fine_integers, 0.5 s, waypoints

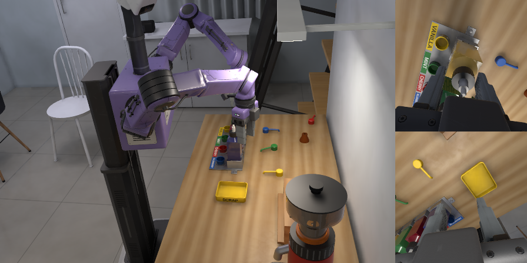R 420 -199 231, 0 0 -100, -56 -83 0, 50. L 410 206 160, -1 0 -100, 100 5 -1, 50. Base. Camera 370 -1279 905, -9 86 -51, 99 5 -10
41970,-19915,23129,30015,-9266,-40,5018,40993,20554,15988,-21589,-22718,159,4999,0,0,0

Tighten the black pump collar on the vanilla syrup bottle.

41945,-20038,23123,29997,-9364,-39,5018,41200,20785,16177,-17240,-26255,3,4999,17,0,-1
